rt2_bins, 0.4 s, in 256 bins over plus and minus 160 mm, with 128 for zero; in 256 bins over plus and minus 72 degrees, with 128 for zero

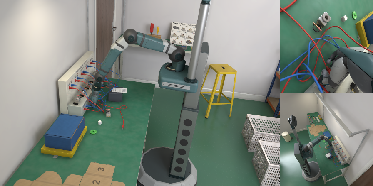R 612 143 829, 36 -51 -78, -5 82 -57, 13, tips 17 27 107, 17 67 108, 6 44 74. Base. Camera -4 1718 1824, 15 -87 -47, -97 -21 8

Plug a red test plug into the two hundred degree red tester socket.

0 124 131 137 128 128 129 227 128 131 127 129 126 127 128 128 127 128 128 128
